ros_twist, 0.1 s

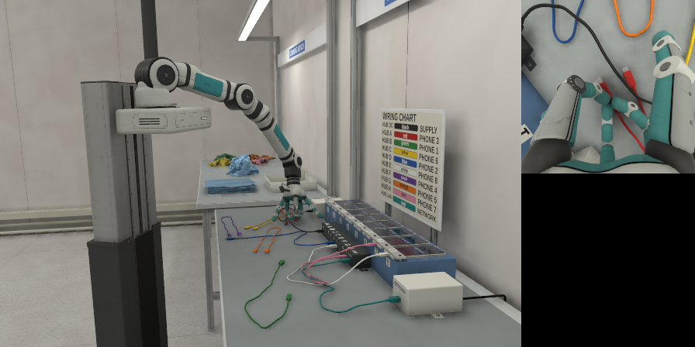R 435 442 870, 13 -38 -92, -28 87 -40, 7, tips 0 -10 130, 93 -31 143, 9 9 132, -9 9 132, -102 -33 138. Base. Camera 803 -1354 1366, -27 95 -16, 96 27 -3

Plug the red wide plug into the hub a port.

twist: {linear: {x: -0.052, y: -0.056, z: 0.077}, angular: {x: -0.18, y: 0.02, z: 0.43}}
gripper: {position: 0.000}
thumb: {thumb_x: 0.000, thumb_y: 0.000, thumb_z: 0.000}
index: {index_x: 0.000, index_y: 0.000, index_z: 0.000}
middle: {middle_x: 0.000, middle_y: 0.000, middle_z: 0.000}
ring: {ring_x: 0.000, ring_y: 0.000, ring_z: 0.000}
little: {little_x: 0.000, little_y: 0.000, little_z: 0.000}
cmd_vel: {linear: {x: 0.000, y: 0.000}, angular: {z: 0.00}}
